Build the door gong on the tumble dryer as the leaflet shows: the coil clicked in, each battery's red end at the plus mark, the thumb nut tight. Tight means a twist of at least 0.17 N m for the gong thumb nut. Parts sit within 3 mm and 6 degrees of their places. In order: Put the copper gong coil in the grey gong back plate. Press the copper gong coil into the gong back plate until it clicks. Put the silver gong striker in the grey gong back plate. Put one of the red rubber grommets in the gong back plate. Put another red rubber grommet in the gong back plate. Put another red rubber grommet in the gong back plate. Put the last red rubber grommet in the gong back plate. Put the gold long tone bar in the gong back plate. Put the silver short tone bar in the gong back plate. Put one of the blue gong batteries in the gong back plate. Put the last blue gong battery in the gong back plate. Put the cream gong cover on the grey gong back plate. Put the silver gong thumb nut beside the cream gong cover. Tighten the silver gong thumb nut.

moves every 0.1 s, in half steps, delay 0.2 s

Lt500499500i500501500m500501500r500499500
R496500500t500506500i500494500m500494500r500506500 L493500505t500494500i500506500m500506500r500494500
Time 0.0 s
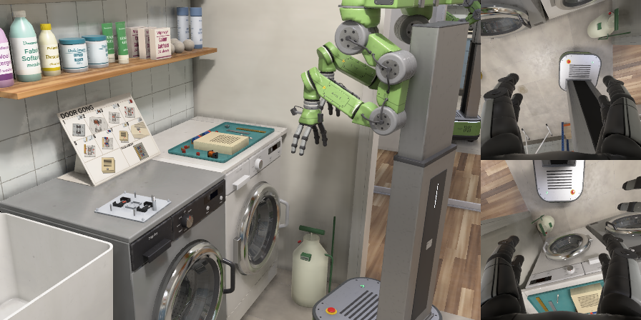C520 R585629749500600500431500427126t518426647i518574647m482574647r482426647e657594745 L564645698500600500569500573126t518574647i518426647m482426647r482574647e621606652

R486500500t500512500i500489500m500489500r500511500 L482500514t500488500i500512500m500512500r500488500
R472498501t500511500i500489500m500489500r500511500 L465498530t500489500i500512500m500512500r500488500
R455498503t500509499i500490499m500490499r500511499 L447498545t500491500i500511500m500511500r500489500
R445500506t500506500i500489500m500489500r500511500 L434500553t500494500i500511500m500511500r500489500
R439500508t500505500i500489500m500489500r500511500 L430500557t500495500i500511500m500511500r500489500
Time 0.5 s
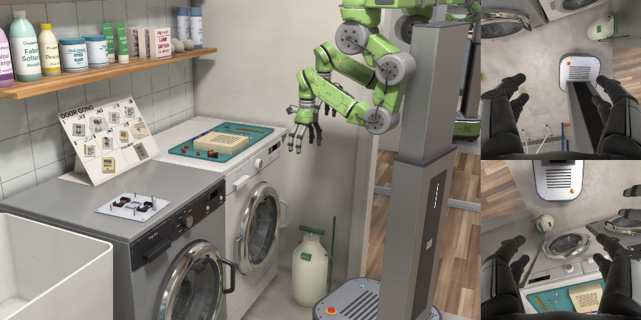C520 R581629749500600500431500427109t518438647i518562647m482562647r482438647e653594745 L559645703500600500569500573108t518562647i518438647m482438647r482562647e617607656

R447496524498496500500t500506500i500488500m500488500r500512500 L430498557t500495500i500511500m500511500r500489500
R462492550496492500500t500507500i500489500m500489500r500511500 L432498557t500493500i500511500m500511500r500489500
R476490570496490498500t500508500i500489500m500489500r500511500 L434498557t500492500i500511500m500511500r500489500
R484490577496490498500t500508500i500488500m500488500r500512500 L434496557t500491500i500512500m500512500r500488500
R486490577498490498500t500508500i500488500m500488500r500512500 L434496557t500491500i500512500m500512500r500488500
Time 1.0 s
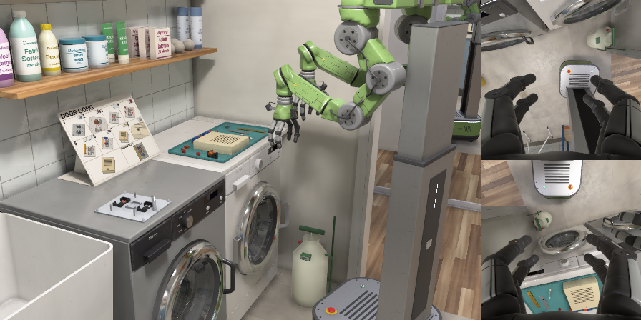C520 R567628757502600498434500425082t518448647i518546647m482546647r482454647e639592747 L540646718501600499569500573082t518552647i518454647m482454647r482546647e598607671

R486490577498488496500t500509500i500495500m500495500r500505500 L432498557t500491500i500512500m500512500r500488500
R490490575496488496500t500509500i500495500m500495500r500505500 L436494535502512502500t500492500i500512500m500512500r500488500
R496490576496488496500t500510500 L445488504502532502500t500490500i500512500m500512500r500488500
R504490577498488496500t500504500i500491499m500491499r500509499 L456484477504548500500t500488500i500506500m500506500r500494500
R510490576498488496500t500516497i500474493m500474493r500526493 L466484464502554500500t500488500i500506500m500506500r500494500
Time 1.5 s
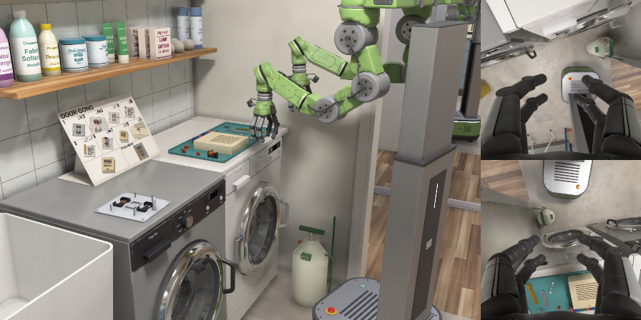C520 R563626778507600494442499418057t518461647i518534647m482534647r482466647e630585755 L522645730501600499573500568052t518539647i518472647m482472647r482528647e581605685

R518490574498488496500t500503500i500500499m500500499r500499500 L468482460502554500500t500487500i500504500m500504500r500496500
R524492573499486494500i500507501m500507501r500493501 L466482460502554500500t500495499i500509498m500509498r500491498
R530494574499486494500 L466484460500554498500t500484494i500525490m500525490r500475490
R534494572497486494500 L466484462498554498500t500498499i500502499m500502499r500498499
R539494569497486494500 L466482462500554500500t500499501i500494502m500494502r500506502
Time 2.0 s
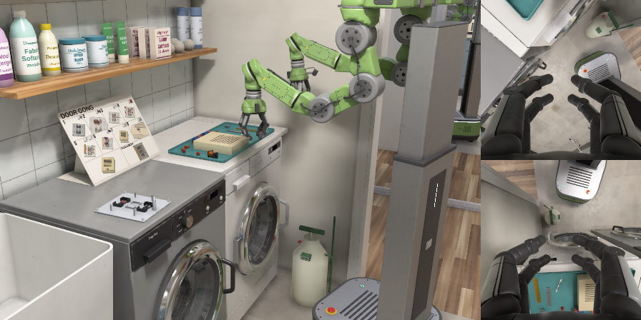C520 R567624798513599493453500412043t518469647i518528646m482528646r482472646e625578765 L511641721502600501597498525025t518523646i518482646m482482646r482518646e574605685

R543494565499486494500 L466482460500554500500
R550496560499486494500 L468484460498554498500m500493502r500507502
R554496556499488494500 L468482460498554498500
R559498553499488494500e512500523 L468482460500554500500
R561498551499488492500e514504520 L466482460500554500500i500499500
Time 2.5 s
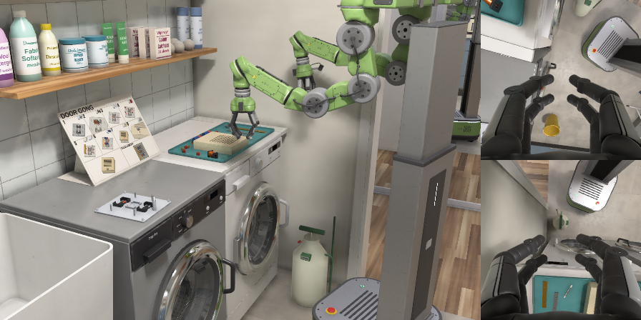C520 R578623816520598492464499407048t518468647i518532646m482532646r482468646e626572773 L502637710504600499597496475023t518520646i518481646m482481646r482519646e568600684

R563500547501488492500e516504516 L466484460498556500500
R566500543501488494500e521502512 L466484460498556500500
R569502536499490494500e523508511 L468484460498554500500
R569500532499490494500e523508507 L468482462498554500500
R567502527499490494500e524510505 L468482460498554500500
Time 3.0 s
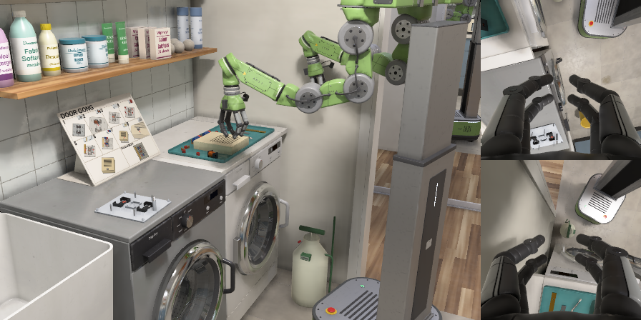C520 R595623829526596493475500403048t518468647i518532646m482532646r482468646e631572777 L492633700504600497572495431024t518520647i518480647m482480646r482520646e561595683

R566502525501492494500 L466482460498554500500
R558500522500492496500 L468482460498554500500
R554502520500494496500 L468482460498554502500
R548500517500494496500e514508503 L468484462498554502500
R546500519501494494500 L468484462498554502500
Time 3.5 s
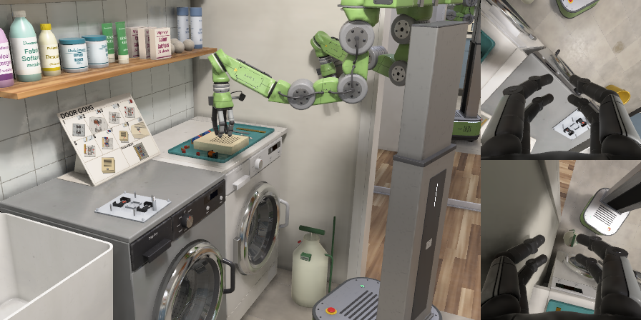C520 R611624836530595495483500401048t518468647i518532646m482532646r482468646e638574778 L482628689503600494529493405024t518520647i518480647m482480646r482520646e553591681

R548502525498498496500 L473482467498550502500
R549502529496500500500t500492500 L482478476498544502500
R551504532496502502500t500489500 L493480487498534502500
R551504532t500485500 L500482496498522502500
R515504510498500502500t500488500i500495500m500495500r500504500 L517488512498498502500 B500500500
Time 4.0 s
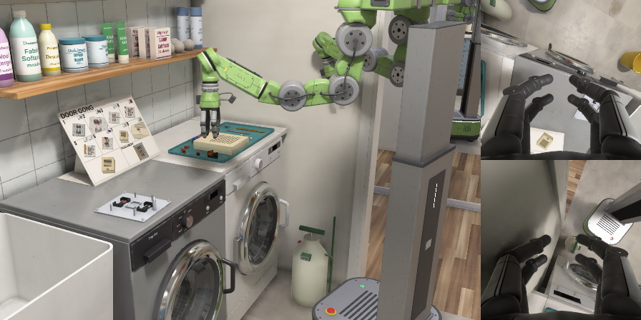C520 R616624836535594498490502400038t518478646i518532646m482532646r482468646e640576777 L473626678500600493488493401024t518520647i518480647m482480646r482520646e547590678

R513504511498502504500t500486500
Rt500489500r500504500 L517492512500496502500
L502498500
R515502514493508505500
hold
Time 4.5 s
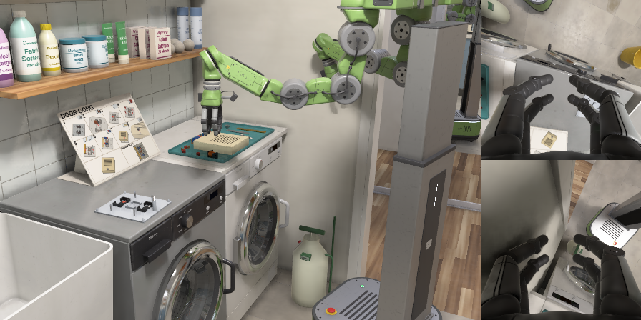C520 R617624836538592504496505400039t518473647i518528646m482528646r482472646e640577774 L474624679499600492483492402024t518520647i518480646m482480646r482520646e547590678

R515500514
R513500511
R511502509
R509502507t500493499
hold
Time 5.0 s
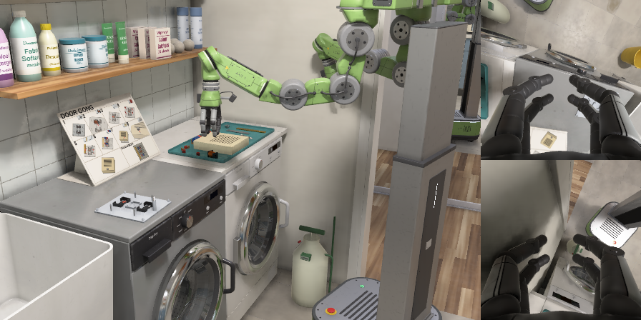C520 R616624836537593503495505400040t518471647i518527646m482527646r482473646e640577774 L473625678499600492483492402024t518520647i518480647m482480646r482520646e546590677

R508500505t500495499
R508500505t500495500
R506500505t500496500
R506500503t500497501
R504500502t500498501
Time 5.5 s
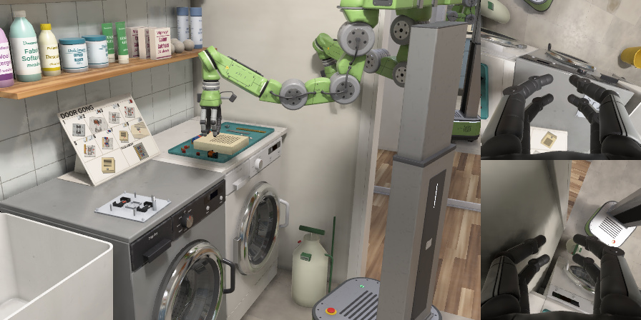C520 R616624835537593502494504400042t518470646i518527646m482527646r482473646e640577774 L473625679499600492483492402024t518520647i518480647m482480646r482520646e546590677

R494500497t500499501
R479502492496502502500t500501500e485498510
R458502483494502501500t500503500e474496513
R444498478t500504499
R442498478496500502500t500503500
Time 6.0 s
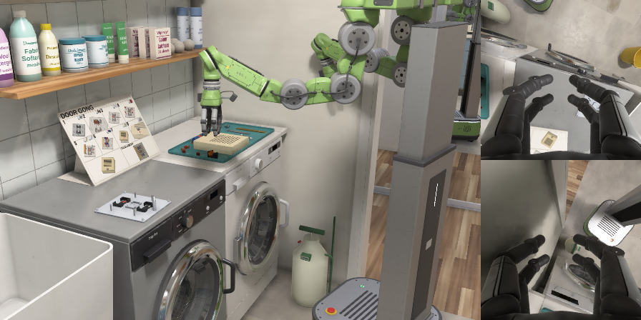C520 R613625834536593499493502400043t518469647i518527646m482527646r482473646e639576775 L474625679499600492483492402024t518520647i518480647m482480646r482520646e546590677

R450498479496500502500t500502500
R460498482
R467498486498500502500
R477500489
R487500493
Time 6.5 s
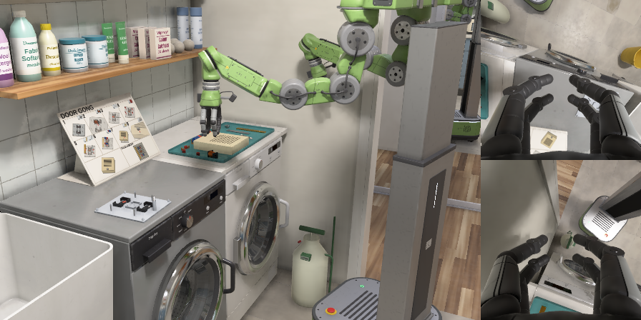C520 R599624829536593496493499400039t518473647i518527646m482527646r482473646e631574777 L473625679499600492483492402024t518520647i518480646m482480646r482520646e546590677

hold
hold
hold
R502498500
R502500500
R502508500e498506504 L504506500e498506502
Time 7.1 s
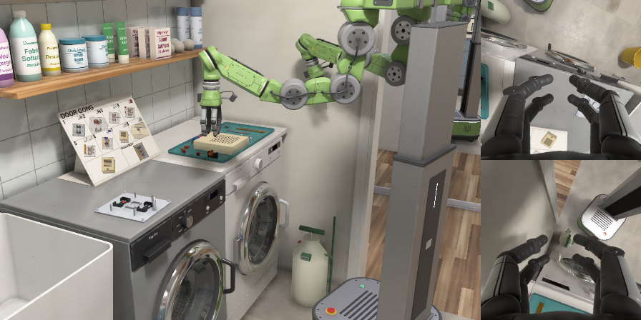C520 R596624828536593496493498400039t518473647i518527646m482527646r482473646e629573777 L473625679499600492483492402024t518520647i518480647m482480646r482520646e546590677

R504522500e498520502 L504520500e498520502
R504536500e498536502 L502536500e498536502
R502548498e498548502 L502548500e498546502
R502552498e498552502 L502552500e498552502
R502550500e498550502 L504548498e498550502
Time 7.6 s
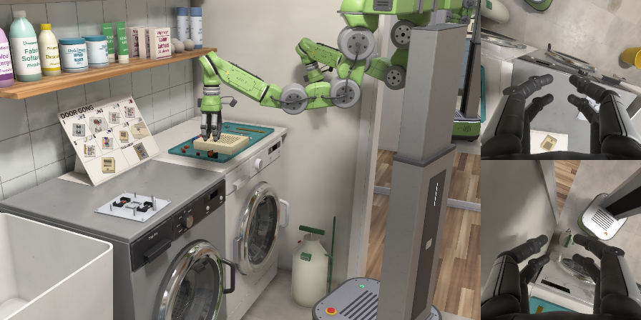C520 R596630828536593496493498400039t518473647i518527646m482527646r482473646e629577777 L473631679499600492483492402024t518520647i518480646m482480646r482520646e546595677

R504542500e498546504 L504542498e498544502
R504540500e498544502 L504540498e498544502
R504542498e498544502 L502540500e496544502
R502546498e498546502 L502544500e496544502
R502544500e498544504 L502542500e498542502
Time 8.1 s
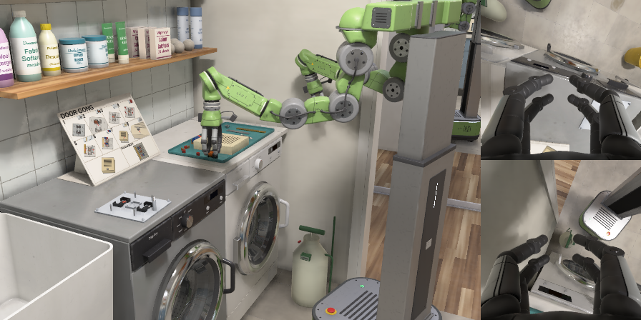C520 R596642828536593496493498400039t518473647i518527646m482527646r482473646e629590777 L474643679499600492483492402024t518520647i518480646m482480646r482520646e546608677

R502540500e498542504 L504540500e498542502
R504532500e498536502 L504532500e496536502
R504520498e498524504 L504520500e496526502
Re498510504 L502504498e494510501
hold
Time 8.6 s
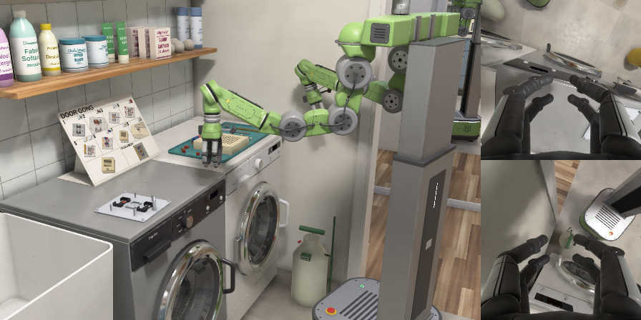C520 R596654828536593496493498400039t518473647i518527646m482527646r482473646e629601777 L473655679499600492483492402024t518520647i518480646m482480646r482520646e546619677

hold
hold
hold
R502500500 B502503504
B507508512
B513516522
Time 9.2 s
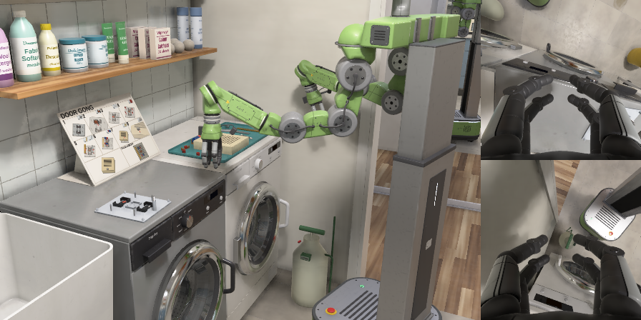C520 R596654828536593496493498400039t518473647i518527646m482527646r482473646e629602777 L473655678499600492483492402024t518520647i518480646m482480646r482520646e546620677

B518524531
L492506497 B523531540
B528537549
B532542557
B535547563
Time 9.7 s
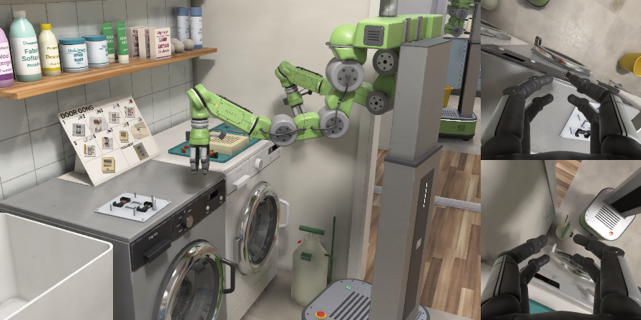C520 R567655820536593499504498400039t518473647i518527646m482527646r482473646e609602773 L462654658500600492494492401024t518520647i518480647m482480646r482520646e535620666

B537551567
B539554571
B540556574
B540558575
B540558575
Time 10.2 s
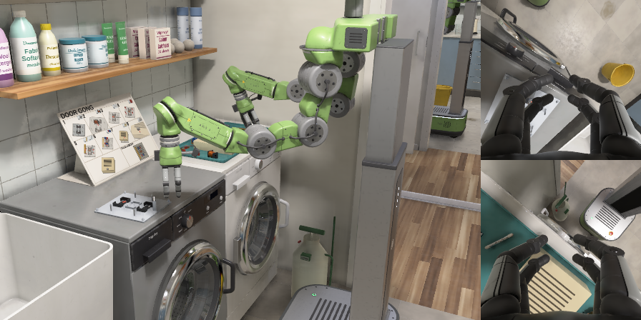C520 R507655789535593508528498404039t518473647i518527646m482527646r482473646e561602756 L444654607502600492519492402024t518520647i518480647m482480646r482520646e515620634

B540556574
B539553571
B536550566
B533546560
B530540554
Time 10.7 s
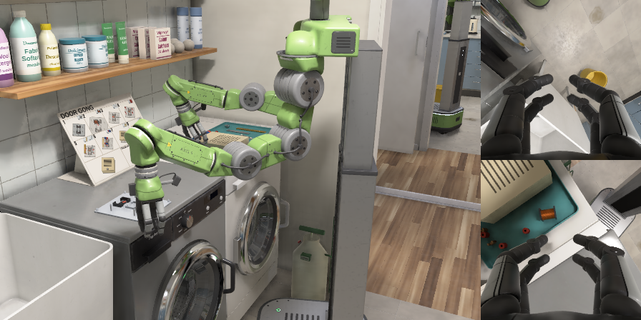C520 R456654743532593517551498414039t518473647i518527646m482527646r482473646e512602721 L440655551504600493542492410024t518520647i518480647m482480646r482520646e501620591

B526534546
B521528538
B516521528
B511513518
B505506509
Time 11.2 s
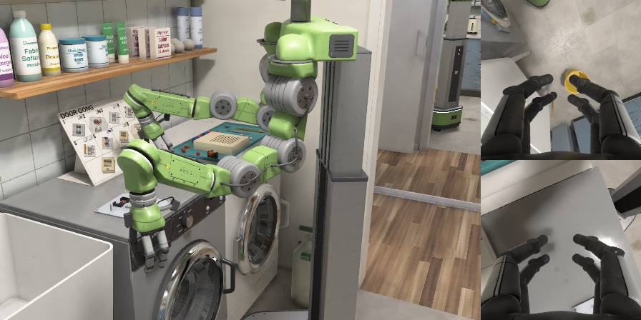C520 R423654699528593523567498426039t518473647i518527646m482527646r482473646e485602690 L447655507505600494559492420024t518520647i518480647m482480646r482520646e498620560

hold
hold
hold
hold
hold
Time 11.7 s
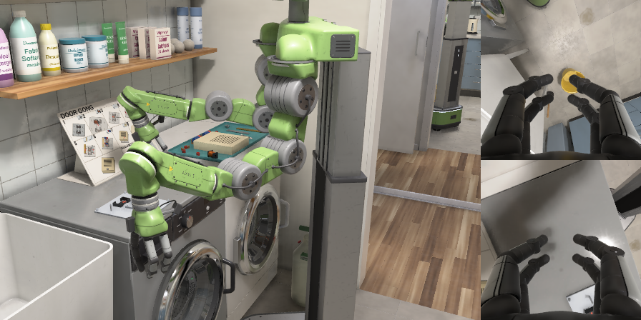C520 R421654694527593524569498427039t518473647i518527646m482527646r482473646e481603684 L449654503505600494561492421024t518520647i518480647m482480646r482520646e499620555

R504498517t500496500i500505500m500505500r500496500
R510498539t500495500r500495500
R515498568t500496500
R519498589r500498500
R525498601500502502500
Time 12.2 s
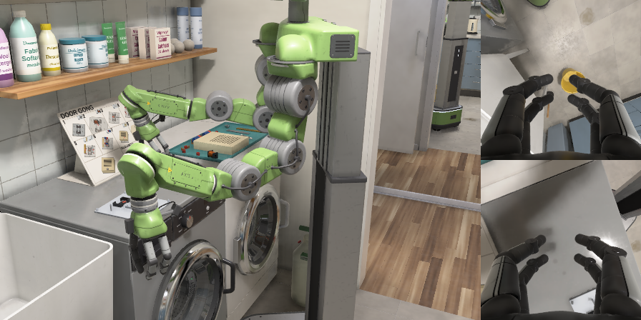C520 R421654697527593524569498427045t518470647i518530646m482530646r482470646e481603685 L448655502505600494561492421024t518520647i518480647m482480646r482520646e498620555

R533500604
R543502603
R552504600
R560506595502500500500e535524526
R567508590
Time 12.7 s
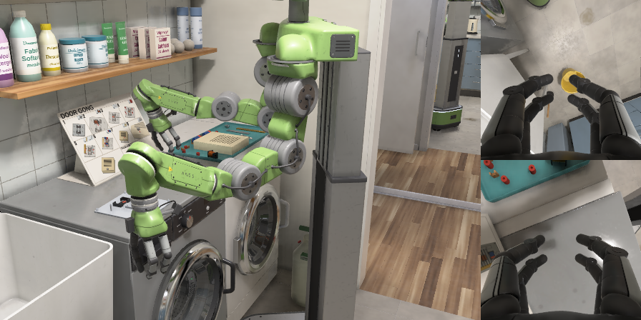C520 R430654725526594523568498427048t518468647i518532646m482532646r482468646e487605694 L448655502505600494561492421024t518520647i518480647m482480646r482520646e498620555

R573510584502502500500
R576512579
R579516569
R580516559500500500500
R575514546
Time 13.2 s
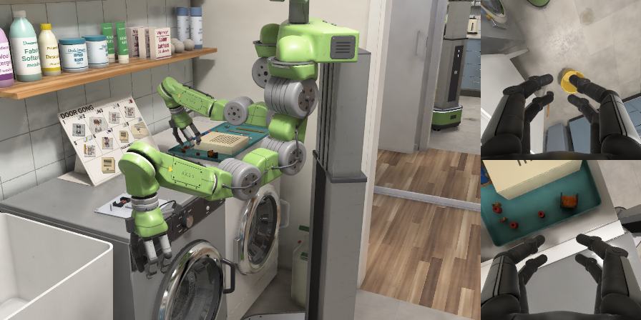C520 R448657748526594523567499426048t518468647i518532646m482532646r482468646e499611700 L448655503505600494561492421024t518520647i518480647m482480646r482520646e498620555

R570514538
R559512529502502500500
R548510523
R536506518
R525504513
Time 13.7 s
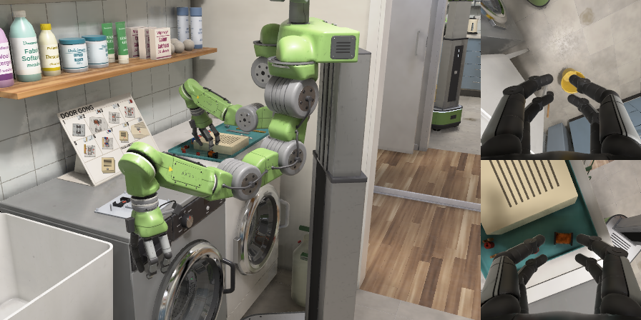C520 R466661759525594523567500426048t518468647i518532646m482532646r482468646e510617699 L448655503505600494561492421024t518520647i518480647m482480646r482520646e498621555

R513502507
hold
hold
hold
hold
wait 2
